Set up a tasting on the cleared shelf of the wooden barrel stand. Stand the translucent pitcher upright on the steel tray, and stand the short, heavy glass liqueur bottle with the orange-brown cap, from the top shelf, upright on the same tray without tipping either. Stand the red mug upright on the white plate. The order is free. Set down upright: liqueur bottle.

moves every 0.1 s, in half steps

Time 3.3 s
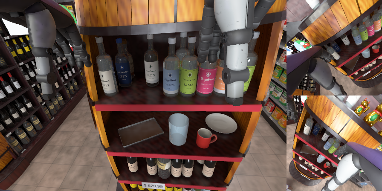C532 R541534330500600500511500599168t526481716i537682718m507683719r478684713l451681680e629496218 L443538352500600500490500401168t526519716i537318718m507317719r478316713l451319680e323479342

R500500496t500501500i500499500m500499500r500499500 L498500496
R504508490503490502500t500509501i500491501m500491500r500491500l500493504
R509526482507474504500t500512501i500485501m500488500r500488500l500491505
R515540481510460506500t500515501i500487500m500488500r500488500l501491504e552602507
R519542486512454508500t500513500i500489500m500488500r500488500l501491504e551614502
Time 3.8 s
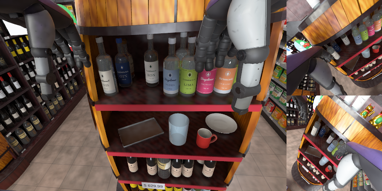C532 R543540328498600505489494599143t526498718i537665719m507669719r478670713l452670685e637511218 L443538352500600500489500401168t526519716i537318718m507317719r478316713l451319680e322479342

R517536492513456509500t500512500i500488500m500488500r500488500e544618509
R510530499515458507500t500512500i500488500m500488500r500488500l500495503e537616524
R506526506516460505500t500513500i500488500m500488500r500488500l500490504
R508524510517462504500t500511500i500488500m500488500r500488500l500493503
R511526512519462503500t500510500i500488500m500488500r500488500l500489502
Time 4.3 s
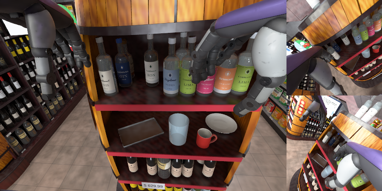C532 R545548331488597519452477585104t526517718i537645719m507648719r478649713l452657691e648552224 L443538352500600500490500401168t526519716i537318718m507317719r478316713l451319680e323479342

R507526514522462502500t500510500i500488500m500488500r500488500l500488501
R502524515524464503500t500509500i500488500m500488500r500488500l500488500
R496522517525466502500t500509500i500488500m500488500r500488500l500490500
R493520519528466501500t500509500i500488500m500488500r500488500l500489500
R490520520529468502500t500509500i500495500m500488500r500488500l500489500
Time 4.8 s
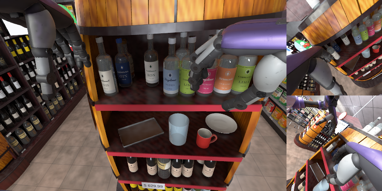C532 R544554338476590538427458555068t526532718i537625720m507628719r478628713l452636691e646586234 L443538352500600500490500401168t526519716i537318718m507317719r478316713l451319680e323479342

R487520520531470501500t500509500i500495500m500495500r500495500l500490500
R483518523533472500500t500509500i500496500m500495500r500496500l500491500
R478516526533474500500t500501500m500499500
R473514530535476501500t501508498i500493499m500495499r500498500
R470514533538476500500t500502500i500499500m500499500
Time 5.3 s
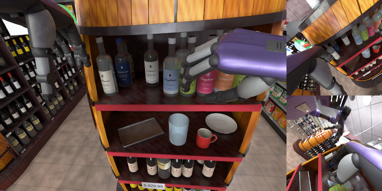C532 R538559348464574557418446518050t527543717i537618719m507621719r478622713l452626691e638611241 L443538352500600500490500401168t526519716i537318718m507317719r478316713l451319680e323479342

R464514534539478499500t500508499i500497499m500498499
R460510536542480498500t499499501i500503500m500501500e463558550 L502498494
R452508538543482496500e459558557
R446506539545482496500i500503501m500501501e447564568
R437500538548482495500
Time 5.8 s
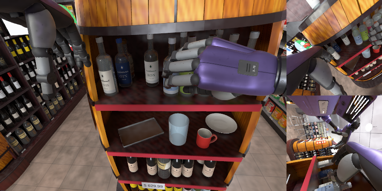C532 R526560361454548575416450481052t526543718i537621719m507621719r478622713l452626691e626630253 L443538352500600500490500401168t526519716i537318718m507317719r478316713l451319680e323479342

R431496537548484495500
R424488534551484495500
R418480531553486496500
R415474529555488495500
R416470527555490495500
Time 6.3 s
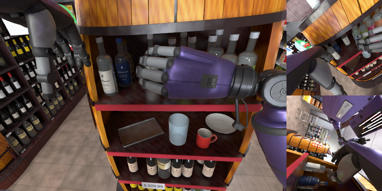C532 R504554372446512583418472450052t526543718i537621720m507621719r478622713l452626691e607646272 L443538353500600501490500400168t526519716i537318718m507317719r478316713l451319680e323479342

R424468530555494495500
R432470535554498497500
R446476539552504497500
R463482547544510497500
R479492558524520499500
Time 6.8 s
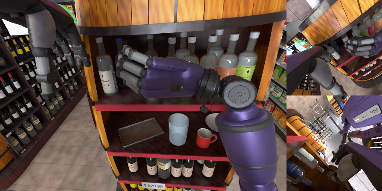C532 R490546382448478582416498446052t526543718i537621720m507621719r478622713l452626691e586656285 L443538353500600500490500401168t526519716i537318718m507317719r478316713l451319680e323479342

R492498568507530500500
R499500573500534500500
R499500573500534500500
R496500573500534500500e450504541
R495498571503534499500e430510546
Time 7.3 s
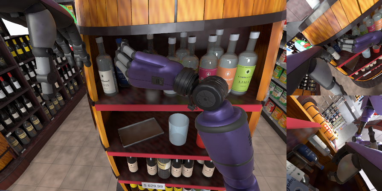C532 R491546406479476595402500478052t526543718i537621720m507621719r478622713l452626691e579657292 L443538353500600500490500401168t526519716i537318718m507317719r478316713l451319680e323479342

R492498564503532499500e419514545
R499498494500500500500e497498505 L498500496500500500500
R501498465
hold
hold
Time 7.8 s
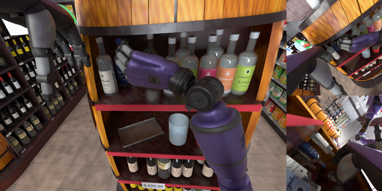C532 R492545407482475595402500482052t526543718i537621720m507621719r478622713l452626691e574658294 L443538352500600500490500401168t526519716i537318718m507317719r478316713l451319680e322479342

hold
R492500505
R498498496 L497500498500500500500
hold
hold
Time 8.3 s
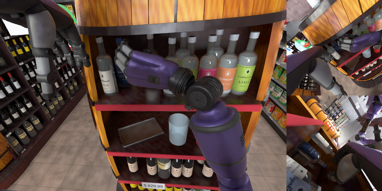C532 R491546408482475595402500482052t526543718i537621720m507621719r478622713l452626691e574658294 L443538353499600500490500400168t526519716i537318718m507317719r478316713l451319680e322479342

hold
hold
R497498501
R502498504500504500500 L497498505e488516511
R504498512500508500500 L490496512e476512504
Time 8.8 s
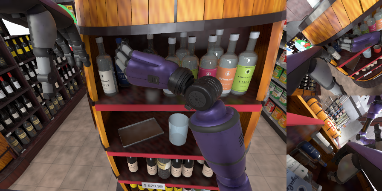C532 R492546410484476596401500484052t526543718i537621720m507621719r478622713l452626691e574658294 L442539355499600500490500400168t526519716i537318718m507317719r478316713l451319680e322479342

R504498524500514500500 L475496520e463508495
R503500533500518500500 L463496524e455516500
R502502537500522500500 L455498526e451530509
R506502539500528500500 L452498524
R507502538501530498500 L451498514
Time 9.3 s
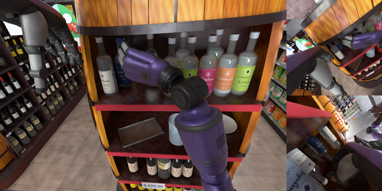C532 R495546420504476597400500504052t526543718i537621720m507621719r478622713l452626691e561660299 L432539362500600500490500400168t526519716i537318718m507317719r478316713l451319680e310480339

R506500535501530498500e438504522 L452498505
R506500532500530500500e458498521 L455496500
R507500530500528500500e469492523 L462496497
R506502532500528500500e474490526 L473498497
R506502535500528500500e477486528 L484498499
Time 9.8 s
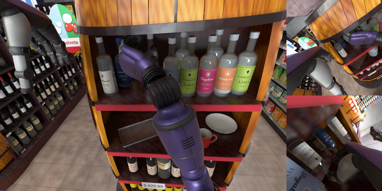C532 R499547430532476592406500533052t526543718i537621720m507621719r478622713l452626691e547661305 L421539363500600501490501400168t526519716i537318718m507317719r478316713l451319680e299484337

R508502536500528500500e479484529
R510500537501526498500e486480529
R509500534501524498500e498476529 L502498494
R511500531501520498500t500504500i500496500m500495500r500496500l500496500e511474528
R508498524501514498500t500506499i500496499m500498499r500495500l500495500e517476525
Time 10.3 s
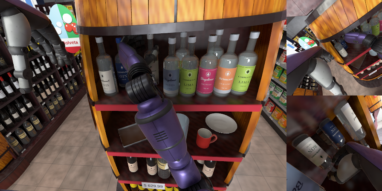C532 R504547439553476582416499554050t526544718i537620720m507620719r478621713l452625691e540656312 L421539363499600500490500400168t526519716i537318718m507317719r478316713l451319680e298484337

R507500519499508497500t500503500i500497500m500497500r500497500l500497500e520478520
Rt500505499i500497499r500499500l500499500e519484512
R503498499t501511498i500494499m500496500
R500498496500498500500t500501500i500499500m500499500
Rt500495501i500502501
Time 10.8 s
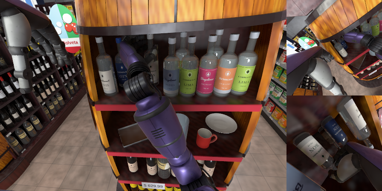C532 R505547442556476579418500558037t527552717i537614719m507616719r478618713l452621691e542654314 L421539363499600500490500400168t526519716i537318718m507317719r478316713l451319680e298484337

Rt499493502
Rt500497501
hold
R500496493 L503496492
R498494492 L502494489
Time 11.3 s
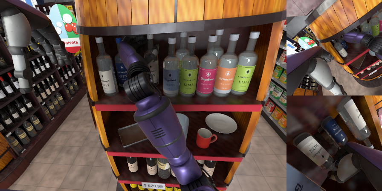C532 R505547442556476580418500557043t526547718i537616719m507616719r478618713l452621691e542654315 L421538363499600500490500400168t526519716i537318718m507317719r478316713l451319680e298484337

hold
hold
hold
hold
R503500495t500508500i500494500m500494500r500494500l500494500e520492506 L500498496
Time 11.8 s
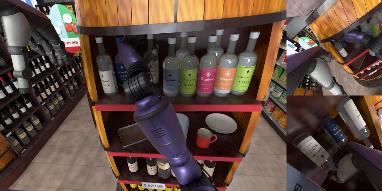C532 R505547442556476580418500557043t526547718i537616720m507616719r478617713l452621691e542654315 L421538363499600500490500400168t526519716i537318718m507317719r478316713l451319680e298484337

R503500495t500514500i500488500m500488500r500488500l500488500e533486507
R503498495t500513500i500487500m500488500r500488500l500487500e535484508
Rt500503499i500499500m500500499r500494500l500494500e530482509
Rt501510496i500496497m500501498
Rt501518494i500491496m500498498
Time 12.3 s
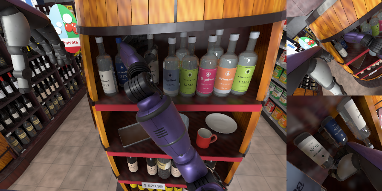C532 R506547442556476579418500558025t527557717i537608719m507609719r478605713l452608692e548652316 L421538363499600501490500400168t526519716i537318718m507317719r478316713l451319680e298484337

Rt501521493i499489496m500495498
Rt501521493i499488496m500494498r500497499l500499500
Ri499487496r500496499
Ri500488497
Rt502521494
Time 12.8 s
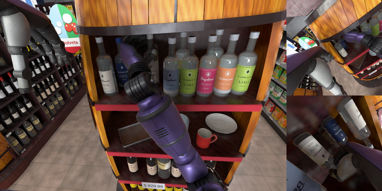C532 R506547442556476579418500557024t526558717i536607719m507608718r478604713l452608691e549651316 L421538362499600501490500400168t526519716i537318718m507317719r478316713l451319680e298484337

hold
R498492496e514486511
R497488498e525476516
R499482497e528470520
R499476494e525470521
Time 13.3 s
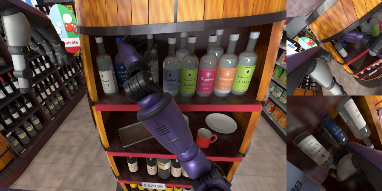C532 R506547442556476579418501558023t529558717i537608719m507608718r478603712l452608691e553648318 L421538363499600500490500400168t526519716i537318718m507317719r478316713l451319680e298484336

R499478494e516478515
Rt497520494i499487496r500498499e508488510
hold
hold
R510490499502510501500e507482512
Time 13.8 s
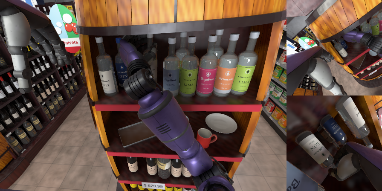C532 R506545442556476579419500558023t530559717i537608719m507608718r478602712l452608691e555646319 L421538363499600500490500400168t526519716i537318718m507317719r478316713l451319680e298484336

R519490503503520499500e508472521
R523490505503524499500t495520494e494476525
R522492507500522500500e495476526
R519490503500518500500e504472524
R518492502500514500500e507474519
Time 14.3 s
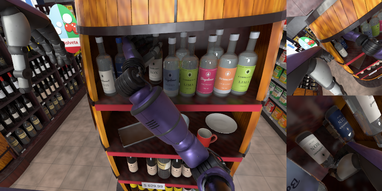C532 R512545444570475567431499572023t529559717i537608719m507608718r478602712l452608691e554640325 L421538363499600500490500400168t526519716i537318718m507317719r478316713l451319680e298484336

R513496499500510500500e502486511
R508500498500506500500e498494506
R502502497500504500500t495519494e499500502
R499502497
R500498496
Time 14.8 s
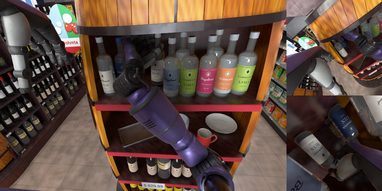C532 R515547444574476562436500577023t529559717i537608719m507608718r478602712l452608691e554639326 L421538363499600500490500400168t526519716i537318718m507317719r478316713l451319680e298484337

Rt494519494
hold
R499494494
hold
hold
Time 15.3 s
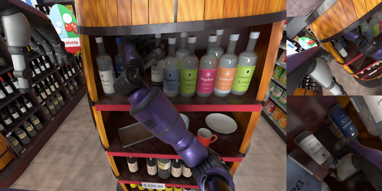C532 R515547444574476562436500576023t529559717i537608719m507608718r478602712l452608691e554639325 L421538363499600500490500400168t526519716i537318718m507317719r478316713l451319680e298484337

hold
R497492493t493519494r501499500
hold
hold
hold
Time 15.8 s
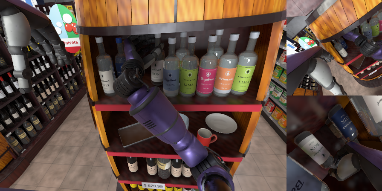C532 R515547444574476562436500576023t528559717i537608719m507608719r479603712l452608691e554639325 L421538363499600500490500400168t526519716i537318718m507317719r478316713l451319680e298484337

R499496494t496510497i500493498m500497499r500499500
Rt501500500i500500501m500499500r500499500
Rt500499500i500502500m500501500r500501500l500502500
Rt500498500i500503500m500503500r500503500l500503500
Rt499497500i500504500m500504500r500505500l500505500
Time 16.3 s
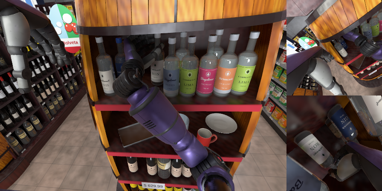C532 R515546444574475562435500576029t529556717i537611720m507611719r479605712l452610692e554639325 L421538362499600501490500400168t526519716i537318718m507317719r478316713l451319680e298484337

Ri500502500l500503500
hold
Rm500499500r500501500
Rt499491500i500506500m500506500r500513500l500512500
R498498499i500507500r500515500
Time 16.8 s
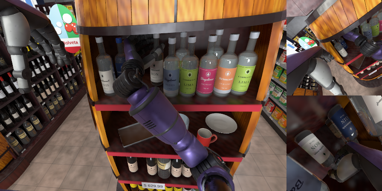C532 R515547444574475562436500576041t528549718i537616720m507616719r479616712l452620692e554639325 L421538362499600500490500400168t526519716i537318718m507317719r478316713l451319680e298484337

Rt499493500
R496498500t499497500m500502500
R492498495500498500500r500499501
R485496486497494501500
R482498479496490502500
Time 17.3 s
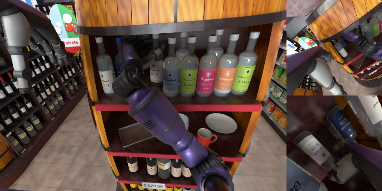C532 R512547443572476565433501575049t527545718i537620720m507619719r479621713l452624692e554639325 L421538363499600500490500400168t526519716i537318718m507317719r478316713l451319680e298484337

R482498476497488505500
R478500474496484507500
R474502469493478507500
R475508465493476507500
R478510464493476507500
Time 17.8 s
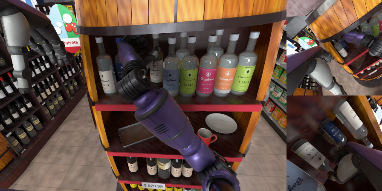C532 R505549437559484579420501560049t527545718i537620720m507620719r479621713l452624692e559641323 L421538362499600500490500400168t526519716i537318718m507317719r478316713l451319680e298484337

R486506474493482507500
R494500487
R499498497499500502500
hold
R498498499
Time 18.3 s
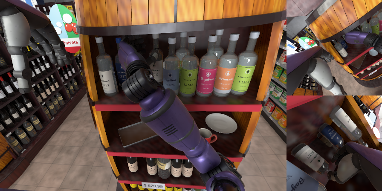C532 R504550435555488583416500555049t527545718i537620720m507620719r479621713l452624692e562641321 L421538363499600501490500400168t526519716i537318718m507317719r478316713l451319680e298484337

hold
R497498493500498500500
R489502484496488502500
R480508473492478505500
R475510465490472505500
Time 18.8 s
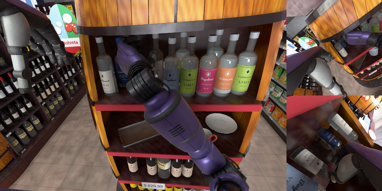C532 R500552432545492589411500546049t527545718i537620720m507620719r479621713l452624692e565641319 L421538363499600500490500400168t526519716i537318718m507317719r478316713l451319680e298484337

R479514463490468505500
R483516463488466507500
R488518464487464506500t500496500i500504499m500504500r500504500l500504500
R491520461488464504500t500487500i500512499m500512500r500512500l500512500
R495524459488466504500t500480500i500520500m500518500r500516500l500519500e580484454
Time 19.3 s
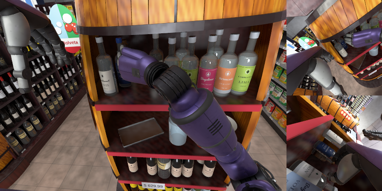C532 R494558424518502598402501518060t526539718i537625719m507625719r479626713l451630692e585637310 L421538363499600501490500400168t526519716i537318718m507317719r478316713l451319680e298484337

R500528452489466502500t500476500i500524500m500519500r500518500l501521500e578482445
R503530447487466501500t500475500i500524500m500521500r500520500l501518499
R511534438490466501500t500477500i500523500m500524501r500524500l501517497
R521542430488466500500t500482500i500517500m500522500r500522499l500513496e591470413
R537546424488470500500l499511496e587470401
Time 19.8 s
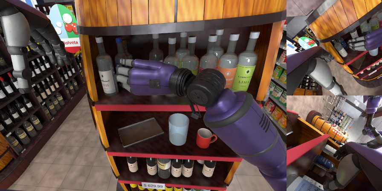C532 R494570407481513597402501481140t526499718i537665719m507665720r478665713l453662689e611631289 L421538362500600500490500400168t526519716i537318718m507317719r478316713l451319680e298484337

R551544421491474499500l499507497e580468394
R561542427492482497500t500499500e566474397
R565540435492488497500t500497500e545482408
R563540446492492497500t500494499
R558538454494496498500t500493499e525484431
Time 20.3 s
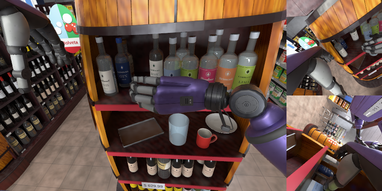C532 R508581388463516592407499463144t526497718i537666719m507667719r478667712l452667687e629625256 L421538362500600500490500400168t526519716i537318718m507317719r478316713l451319680e298484337

R552538455493498496500t500498499e523480441
R546538454t500501500e518482445
R541538455495502497500e513484449
R538540455495500497500e506494454
R539546458
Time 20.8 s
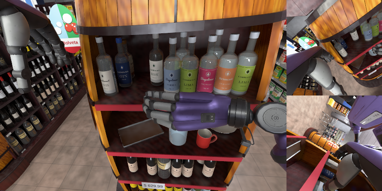C532 R519590377460518590409499459144t526497718i537666719m507667719r478667712l452667687e632624233 L421538362500600500490500400168t526519716i537318718m507317719r478316713l451319680e298484337

R536554462496502495500
R532560468495506497500
R527570480493510496500e489512469
R521582492493514496500t501500500e492508476
R518596509492518497500t513498501e492508483
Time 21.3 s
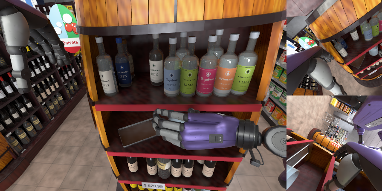C532 R528610372466521592406501465143t524498718i537666719m507667719r478667712l452667687e625633215 L420538362499600500490500400168t526519716i537318718m507317719r478316713l451319680e298484337

R515600524493524500500e488514492
R508600536493526500500t504496500e495510511
R499596539493526500500t500499500e495514526
R495588535494526498500e494516532
R494580527496524500500e489524536
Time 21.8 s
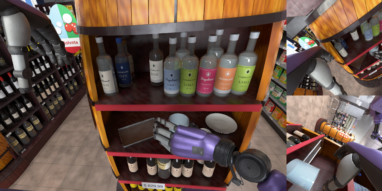C532 R531636383492525596400501491144t527497718i537666719m507667719r478667712l452667687e620637209 L421538363499600500491500400168t526519716i537318718m507317719r478316713l451319680e299484337

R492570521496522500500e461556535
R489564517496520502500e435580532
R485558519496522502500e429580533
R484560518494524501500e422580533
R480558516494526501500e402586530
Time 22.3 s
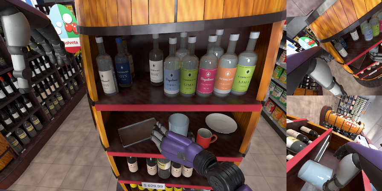C532 R530654390515529594401501516144t527497718i537666719m507667719r478667712l452667687e601656209 L421538363499600500491500400168t526519716i537318718m507317719r478316713l451319680e299484337

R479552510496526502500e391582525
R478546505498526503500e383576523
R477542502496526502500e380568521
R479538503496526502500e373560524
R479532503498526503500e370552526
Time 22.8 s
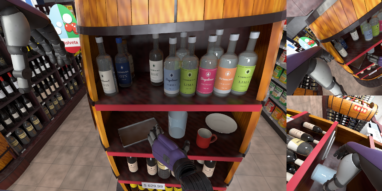C532 R528666392539532586409500541144t527497718i537666719m507667719r478667712l452667687e566676206 L421538362499600500490500400168t526519716i537318718m507317719r478316713l451319680e299484337

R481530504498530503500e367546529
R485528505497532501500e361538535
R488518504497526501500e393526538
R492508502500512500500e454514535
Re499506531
